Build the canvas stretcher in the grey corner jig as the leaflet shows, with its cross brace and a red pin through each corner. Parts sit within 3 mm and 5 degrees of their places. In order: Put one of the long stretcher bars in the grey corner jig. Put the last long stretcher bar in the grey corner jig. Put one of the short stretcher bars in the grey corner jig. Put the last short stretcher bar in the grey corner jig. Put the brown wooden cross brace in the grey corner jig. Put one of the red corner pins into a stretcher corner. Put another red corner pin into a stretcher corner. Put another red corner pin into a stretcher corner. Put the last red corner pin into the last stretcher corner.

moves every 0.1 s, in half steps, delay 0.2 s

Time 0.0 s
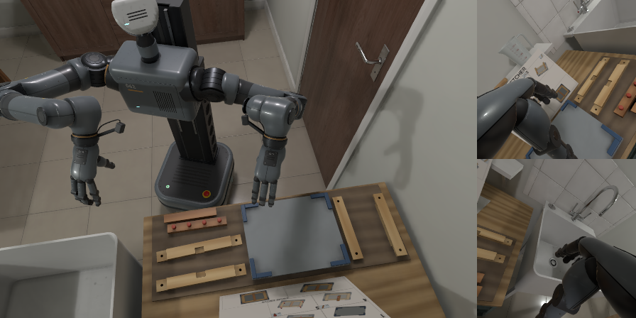C559 R389691351500600501477501403096t517487622i529606624m506607625r482607621e316665410 L504697350500600501524499597096t517513622i529394623m506393625r482393621e538709434

hold
L489502500500502500500
L472508499500506500500
L446514496500510500500
L414522492500516500500
L395530491500520500500
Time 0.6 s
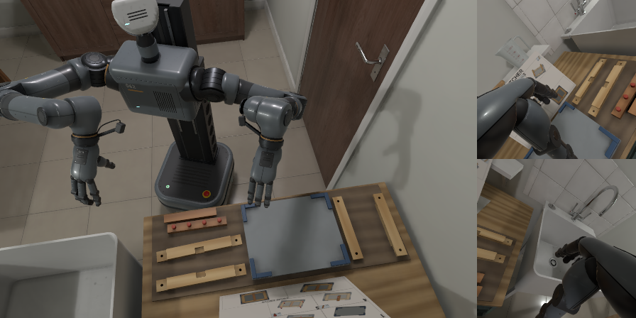C559 R389691351500600501477501403096t517487622i529606624m506607625r482607621e316665410 L498699349500600501527499596096t517513622i529394623m506393625r482393621e538709433

L389532491498520501500
L387536491498520501500
L385538492498522501500
L385540492499522503500e497436467
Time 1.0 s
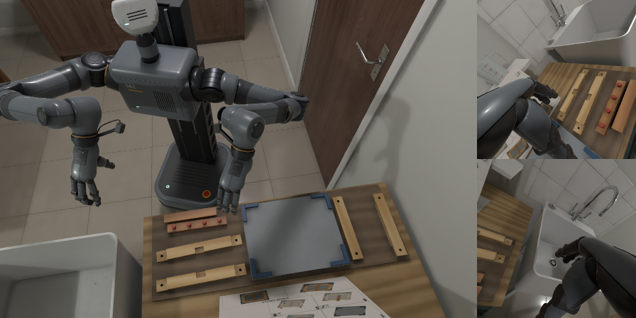C559 R389691351500600501477501403096t517487622i529606624m506607625r482607621e316665410 L475706347501600501541499591096t517513622i529394623m506393625r482393621e538702427

L384542490499522503500
L400538493499520503500
L426528494499514503500
L445522494499510503500e484452474
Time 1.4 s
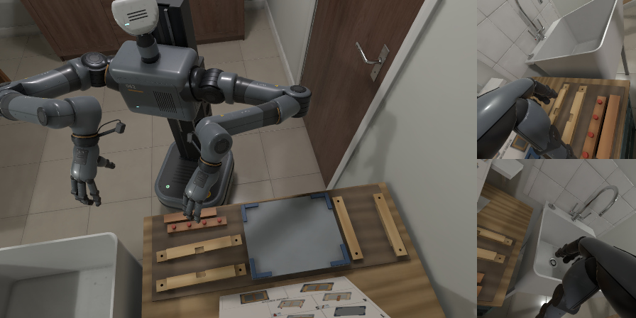C559 R389691351500600501477501403096t517487622i529606624m506607625r482607621e316665410 L452715346501600501555499583096t517513622i529394623m506393625r482393621e536684419

L453520493497508503500e488514460
L447524493499510503500e486560441
L429538491501514502500
L414546490498516501500
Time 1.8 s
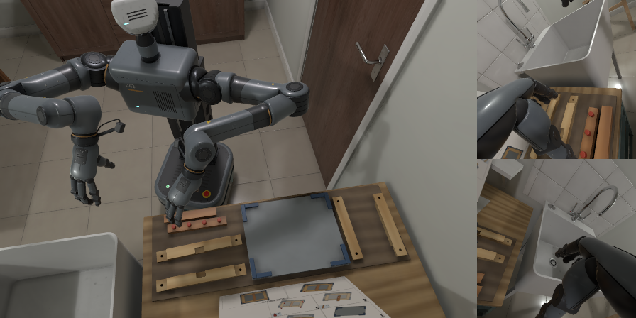C559 R390691351500600501477501403096t517487622i529606624m506607625r482607621e316665410 L441720345501600500561499579096t517513622i529394623m506393625r482393621e532684411

L428546494498512501500
L457540498498508501500
L484522502
L496508501
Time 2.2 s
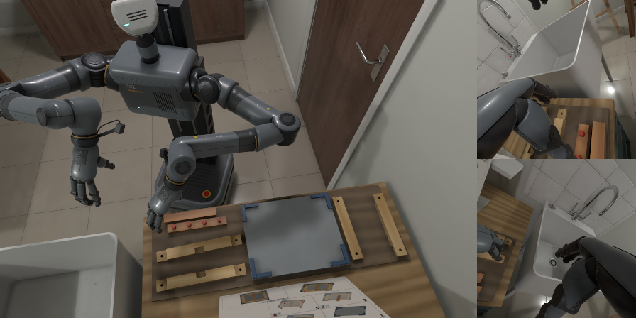C559 R389691351500600501477501403096t517487622i529606624m506607625r482607621e316665410 L426729343501600500568500573096t517513622i529394623m506393625r482393621e525698397

hold
hold
L502498499
R500492500e500492500 L502492499e501492502
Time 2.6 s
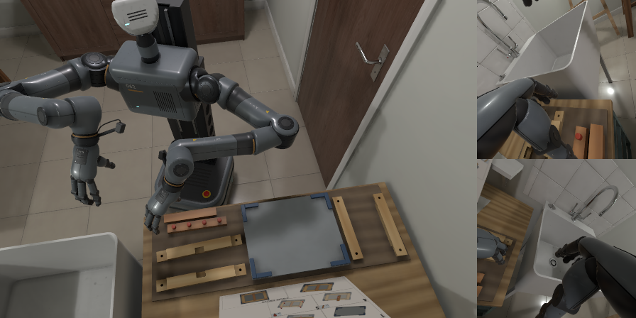C559 R389691351500600501477501403096t517487622i529606624m506607625r482607621e316666410 L425730343500600500569500573096t517513622i529394623m506393625r482393621e524699397

R501482502e500480500 L500480500e500482500
R501470502e500470500 L500470500e500470500
R498460501e500462500 L501460502e500462500
R500450500e502456499 L501452502e499456498
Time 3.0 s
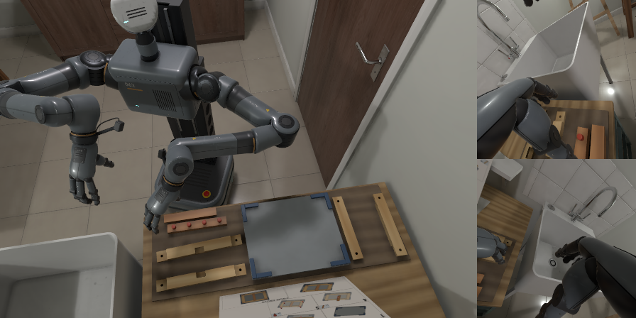C559 R389688351500600501477501403096t517487622i529606624m506607625r482607621e316662410 L425726343500600499569500573096t517513622i529394623m506393625r482393621e524695397

R500448500e502454499 L500448500e499454498
R500452500e500454500 L500450500e499454498
R500456500e500456500 L498456501e500456500
R500458500e500456500 L498458501e500456500
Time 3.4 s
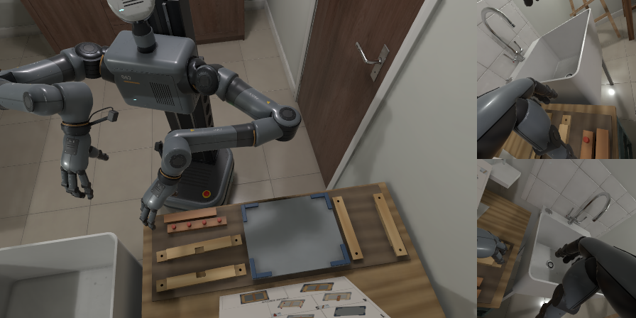C559 R389677351500600501478501403096t517487622i529606624m506607625r482607621e316652410 L426716343500600499569500573096t517513622i529394623m506393625r482393621e524685397

R500456500e500456500 L500456500e500456500
R500454500e500456500 L500454500e500456500
R501454502e500456500 L501456502e500456500
R501458502e500456500 L501458502e500456500
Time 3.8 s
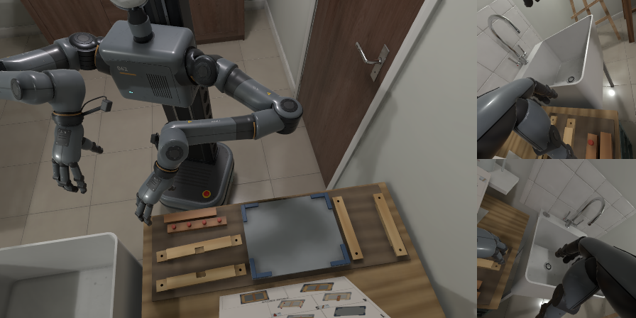C559 R389667351500600501478501403096t517487622i529606624m506607625r482607621e316642410 L425706343500600499569500573096t517513622i529394623m506393625r482393621e524676397

R500460500e500458500 L500458500e500458500
R500460500e500460500 L500460500e500460500
R500458500e500460500 L500460500e500460500
R500458500e500458500 L500460500e500458500
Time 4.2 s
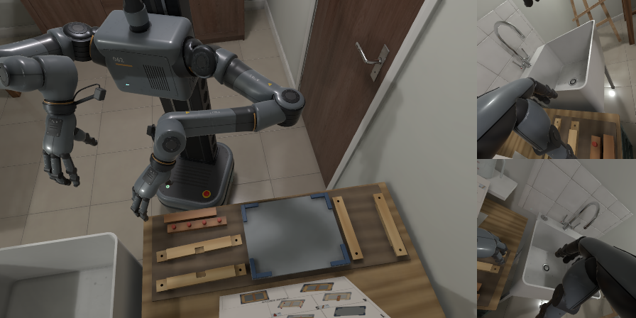C559 R389658351500600501477501403096t517487622i529606624m506607625r482607621e316633410 L425697343500600499569500573096t517513622i529394623m506393625r482393621e524667397

R500458500e500458500 L500458500e500458500
R500462500e498460501 L500460500e500460500
R500466500e498462501 L500464500e500462500
R498472501e498466501 L500472500e501464502
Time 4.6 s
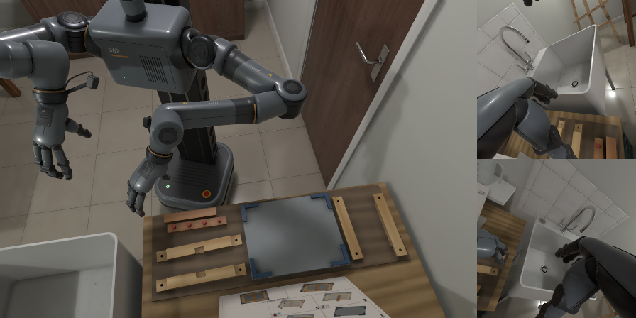C559 R389649351500600501478501403096t517487622i529606624m506607625r482607621e316624410 L425688343500600499569500573096t517513622i529394623m506393625r482393621e524658397

R498482501e498478501 L500484500e501476502
hold
L500498500
hold
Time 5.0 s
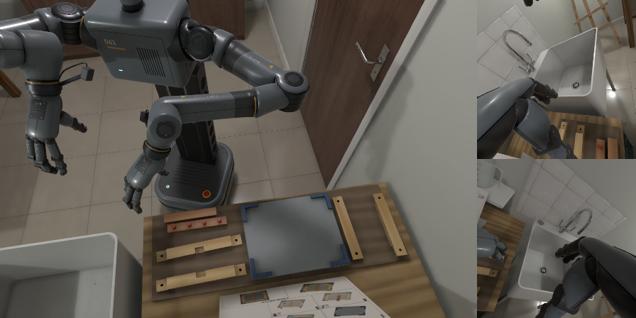C559 R389646351500600501477501403096t517487622i529606624m506607625r482607621e316620410 L425685343500600499569500573096t517513622i529394623m506393625r482393621e524653397

hold
hold
B500500501
B500500506
B500500514
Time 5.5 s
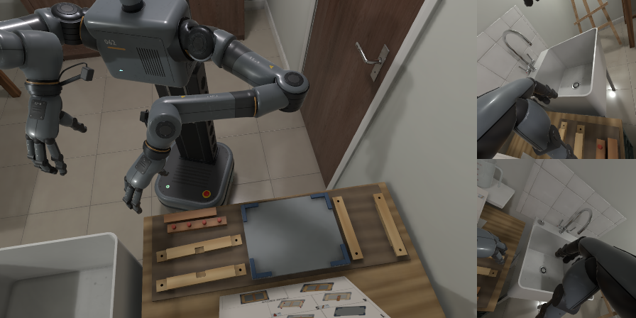C559 R389646351500600501478501403096t517487622i529606624m506607625r482607621e316620410 L425684343500600499569500573096t517513622i529394623m506393625r482393621e524653397

B500500524
R504500501 B500500532
L504500501 B500500539
B500500546
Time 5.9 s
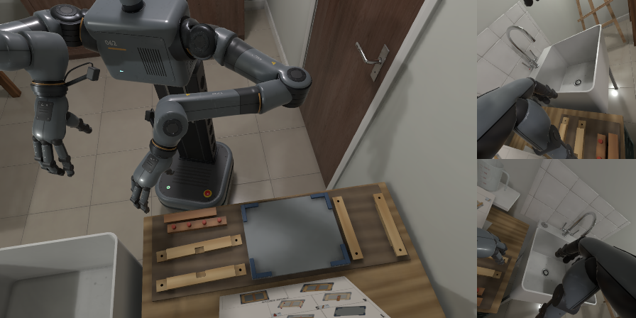C559 R397646349501600501483501401096t517487622i529606623m506607625r482607621e320620404 L433684344500600499564500577096t517513622i529394623m506393625r482393621e529653404

R502498499 B500500552
L501498502 B500500559
B500500564
R503500501 B500500569
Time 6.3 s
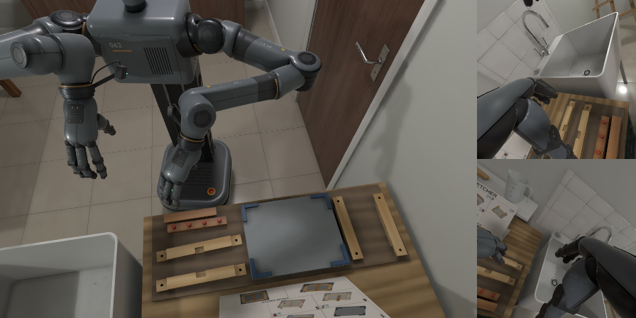C559 R416646348500600501499501400096t517487622i529606624m506607625r482607621e332620390 L453684348500600500552500586096t517513622i529394623m506393625r482393621e538653422

L503500501 B500500574
B500500579
B500500581
R501498502 B500500583
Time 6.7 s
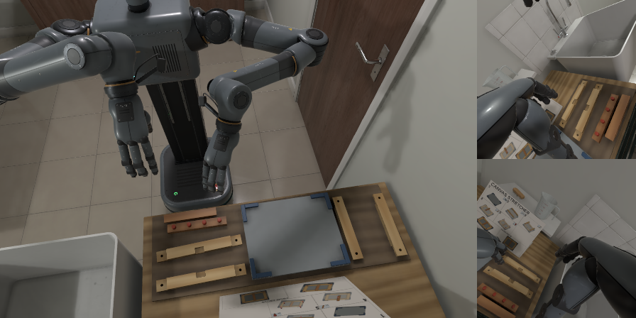C559 R443646350500600501520501402096t517487622i529606624m506607625r482607621e352620373 L479684359500600500532500595096t517513622i529394623m506393625r482393621e547652449

B500500584
B500500585
B500500585
B500500584
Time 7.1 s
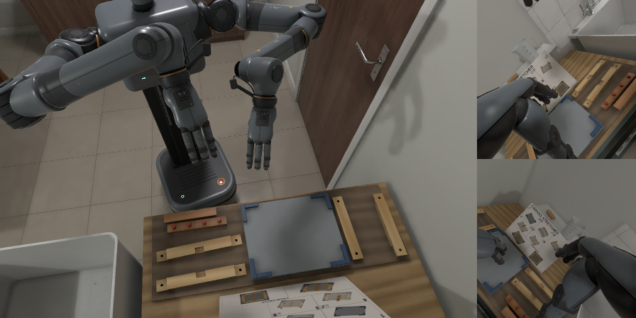C559 R473646360500600501544501410096t517487622i529606624m506607625r482607621e378619360 L506684377500600500508500600096t517513622i529394623m506393625r482393621e549652482

B500500581
B500500578
B500500574
B500500570
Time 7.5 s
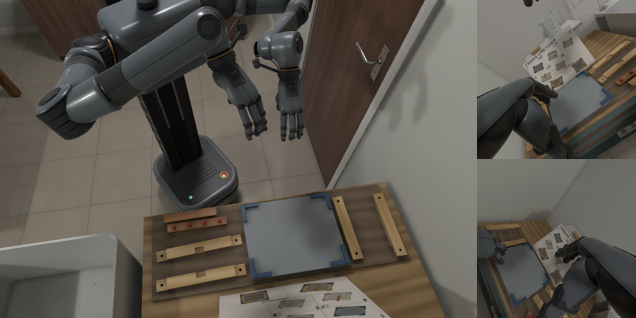C559 R499645377500600501564501423096t517487622i529606624m506607625r482607621e407619354 L526684402500600500484500599096t517513622i529394623m506393625r482393621e543652513

B500500565
B500500558
R497500499 B500500552
B500500545
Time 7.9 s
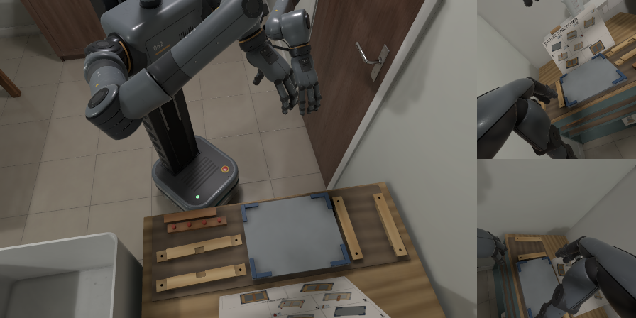C559 R516645395499600501578501437096t517487622i529606624m506607625r482607621e431619354 L538684424500600500465500593096t517513622i529394623m506393625r482393621e533652537

L499500496 B500500538
B500500531
B500500522
L497498499 B500500514
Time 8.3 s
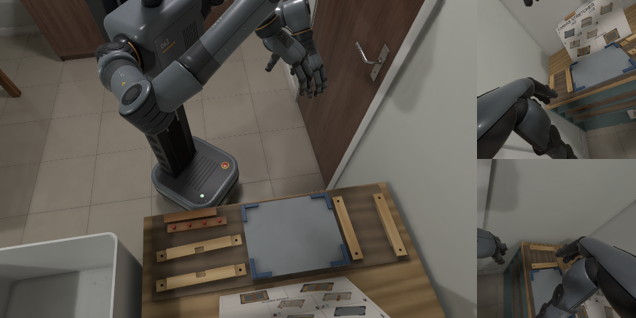C559 R524646407499600501585501447096t517487622i529606624m506607625r482607621e444619357 L543684439500600500454500589096t517513622i529394623m506393625r482393621e524653550

R497500497 L497498497
B507500501
L499500498 B520500500
B535500500
